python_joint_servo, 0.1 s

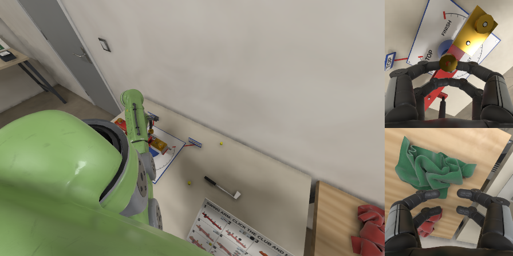R joints 72 -3 84 17 139 121 -42, 227 -644 195, 0 0 -100, -31 95 0, 28, tips 18 -22 130, 18 22 130, -18 22 130, -18 -22 130. L joints 47 -18 80 44 51 -135 33, 369 500 198, 1 0 -100, -88 -48 0, 20, tips 19 17 130, 18 -20 129, -18 -6 131, -18 6 131. Torso joints 816. Base. Camera 96 37 855, 52 31 -79, 51 -86 0
right.servo_j([1.257, -0.056, 1.460, 0.302, 2.422, 2.110, -0.728])
right.gripper.move(0.028)
right.move_thumb(0.018, -0.022, 0.130)
right.move_index(0.018, 0.022, 0.130)
right.move_middle(-0.018, 0.022, 0.130)
right.move_ring(-0.018, -0.022, 0.130)
left.servo_j([0.816, -0.308, 1.401, 0.767, 0.893, -2.365, 0.573])
left.gripper.move(0.020)
left.move_thumb(0.019, 0.017, 0.130)
left.move_index(0.018, -0.020, 0.129)
left.move_middle(-0.018, -0.006, 0.131)
left.move_ring(-0.018, 0.006, 0.131)
torso.move(0.816)
base.move(0.000, 0.000, 0.000)

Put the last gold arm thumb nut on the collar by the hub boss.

right.servo_j([1.256, -0.055, 1.470, 0.286, 2.425, 2.103, -0.724])
right.move_index(0.018, 0.023, 0.131)
right.move_middle(-0.018, 0.022, 0.131)
right.move_ring(-0.018, -0.022, 0.131)
left.servo_j([0.890, -0.246, 1.358, 0.756, 0.894, -2.376, 0.493])
left.gripper.move(0.006)
left.move_thumb(0.019, 0.007, 0.125)
left.move_index(0.018, -0.006, 0.123)
left.move_middle(-0.018, 0.010, 0.120)
left.move_ring(-0.018, -0.010, 0.120)
torso.move(0.815)
